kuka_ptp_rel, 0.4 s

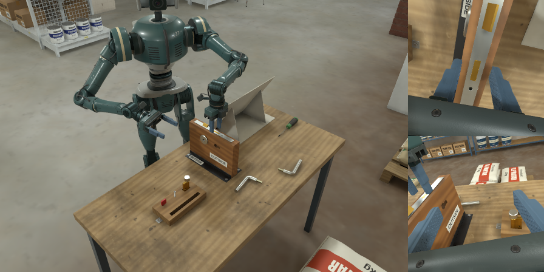R joints 21 45 -36 111 -133 19 2, 539 -126 258, 75 63 -19, 64 -77 1, 97. L joints 79 17 -78 66 -101 93 -108, 563 89 226, -1 -3 -100, -41 91 -2, 39. Torso joints 498. Base. Camera 1712 -432 1131, -74 30 -60, 38 93 0

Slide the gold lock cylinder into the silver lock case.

R: PTP_REL {A1 8.82, A2 -5.79, A3 -6.03, A4 -15.74, A5 2.81, A6 8.66, A7 -3.92}
R: GRIP(50.1)
L: PTP_REL {A1 2.72, A2 7.21, A3 4.31, A4 5.25, A5 4.13, A6 3.68, A7 7.86}
SET_torso({t1 -1.0})
